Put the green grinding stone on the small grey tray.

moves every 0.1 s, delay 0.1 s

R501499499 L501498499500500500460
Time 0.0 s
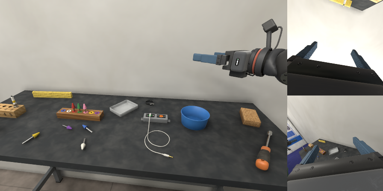C526 R548525374438507578578509561110e667604291 L342541380511507599401505510110e338645262

L503498499500501501460
L506499500499502502460
L513500503497504504460
L522501506495507506460
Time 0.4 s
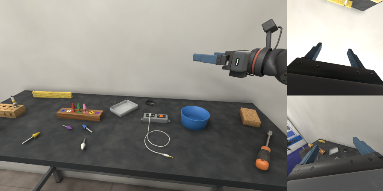C526 R548525374438507578578509561110e667604291 L344542381514510599401503513064e336643262

L530503508493510508470
L536504510492512511500
L538504511491513512500
L539504510490513512500
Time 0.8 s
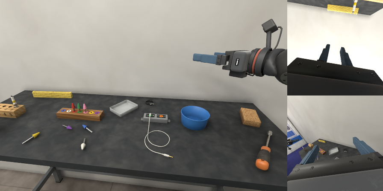C526 R548525374438507578578509561110e667604291 L358544386527523593405491529034e328633263

L539504510490513512500
L540505510491514512500
L539505510491514511500
L538506509491513511500
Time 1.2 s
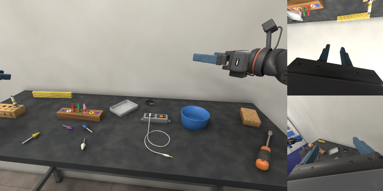C526 R548525374438507578578509561110e667604291 L375547390538541583415481549034e319615266

L538506509491513512500
L538507509491514512500
L530505507492511510500
L519503503495507506500
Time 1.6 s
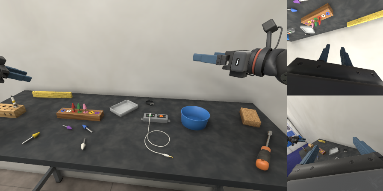C526 R548525374438507578578509561110e667604291 L389551394544558569429475566034e311590269

L513502501497505504500
L511501501497504503500
L511501502497504503500
L512501502498504503500e495463500
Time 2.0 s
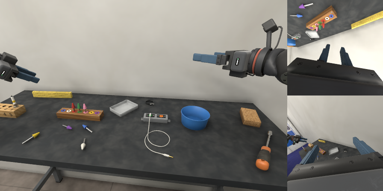C526 R548525374438507578578509561110e667604291 L394552396545564563435475571034e308576269

L510501501498504503500e497471502
L508502500498504503500
L508502499497503503500e503498514
L509502500498503503500e507511522
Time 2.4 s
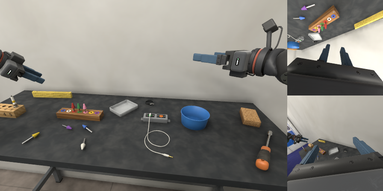C526 R548525374438507578578509561110e667604291 L398553397545568558440475576034e307567270

L510502501498504504500e510523529
L511502501498504503500
L511502501497504503500
R501498498 L510501501497504503500
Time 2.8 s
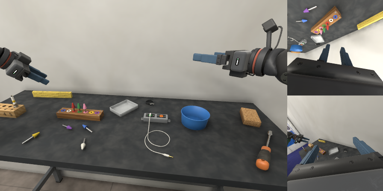C526 R548525374438507578578509561110e667604291 L402555398545572553445475580034e311574279

L513504502497505505500
L522509505494508508500
L530514508492511510500
L533518509491513512500
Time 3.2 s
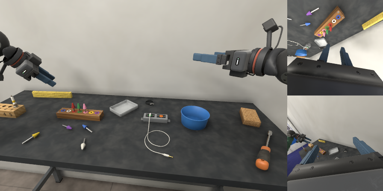C526 R548525373438507578578509561110e667604291 L410559400542580542457477587034e319583296

R501499499 L529521507491513512500
L522522504492512511500
L515521502493510509500
L509515500495507506500
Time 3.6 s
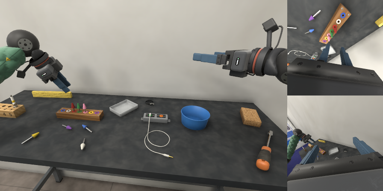C526 R548525373438507578578509561110e667604290 L420569403535590525477482596034e329587311

L505510500497504504500
hold
hold
L500498498500500500500
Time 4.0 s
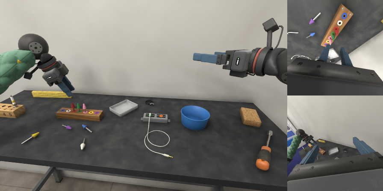C526 R548525373438507578578509561110e667604290 L421572403532592521481484597034e330588313

hold
L502502499
L505510499
L507520499
L508529500500501500500
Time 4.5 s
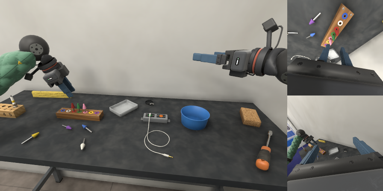C526 R548525373438507578578509561110e666604291 L422575403532592521481484597034e330590312

L508533501
L507529502
L505521501
L504513500
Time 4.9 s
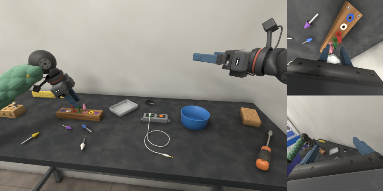C526 R548525373438507578578509561110e667604290 L425588404533592521482485597034e330594310

L502508500
L502505500
L501503499
L501501499
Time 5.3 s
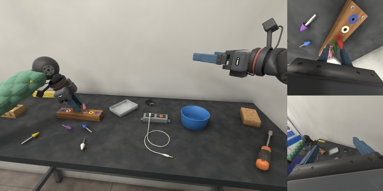C526 R548525373438507578578509561110e666604290 L425592404533592521482484597034e330595309

hold
L501498499500500500466
hold
hold
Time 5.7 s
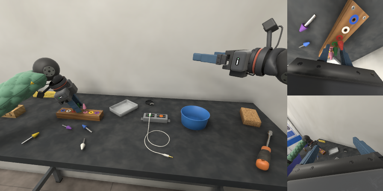C526 R548525373438507578578509561110e666604290 L425593404533592521482485597033e330595309

hold
hold
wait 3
L501497498
hold
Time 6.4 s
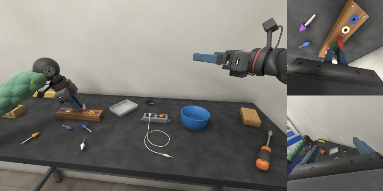C526 R548525373438507578578509561110e667604290 L425592404533592521482485597014e330595309

L501497498
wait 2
L501492498500500500505
L501487499
L501481499
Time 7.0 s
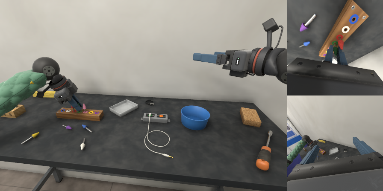C526 R548525373438507578578509561110e667604290 L426591404532592521482484597014e330594310

L501478500500501501500
L503478500503503504500
L506479500506505507500
L512479502508507510500
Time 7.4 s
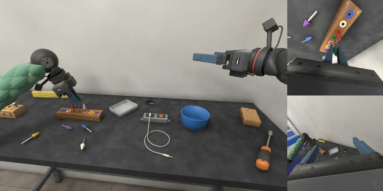C526 R548525373438507578578509561110e667604290 L426583404530593523485481597014e332592314

L518479504509509512500
L524482506509510513500
L527486507508509514500e519483529
L529490508508508514500e517476527
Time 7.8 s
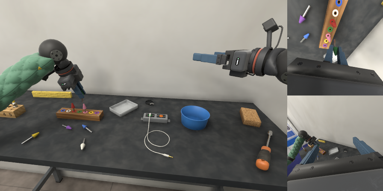C526 R548525373438507578578509561110e666604291 L434575407517593531502468595014e339586325

L530492508507508514500e518471527
L532495508506509515500e519468527
L532497509504509516500e522465528
L531500509503509516500e524464527
